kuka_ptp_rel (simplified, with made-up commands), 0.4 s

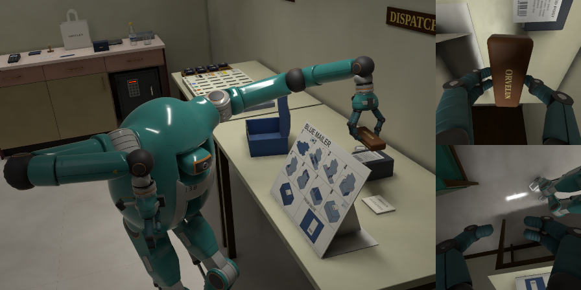R joints 143 116 -118 137 105 -88 -88, 304 -352 152, 0 1 -100, -69 73 1, 46, tips 0 -32 129, 12 31 131, -12 31 131. L joints 96 79 -56 69 98 -97 -115, 577 415 227, 16 -14 -98, 65 76 0, 50, tips 0 34 145, 12 -33 147, -12 -33 147. Torso joints 446. Base. Camera 1135 -976 879, -61 68 -41, 77 64 -9

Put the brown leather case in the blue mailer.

R: PTP_REL {A1 -0.07, A2 -0.75, A3 -0.14, A4 -0.30, A5 0.11, A6 0.33, A7 0.24}
R: GRIP(46.2)
L: PTP_REL {A1 0.02, A2 -0.43, A3 -0.13, A4 -0.96, A5 -0.14, A6 0.01, A7 -0.58}
L: GRIP(35.3)
SET_base({forward -83.0, left -62.5, turn_left 11.09})
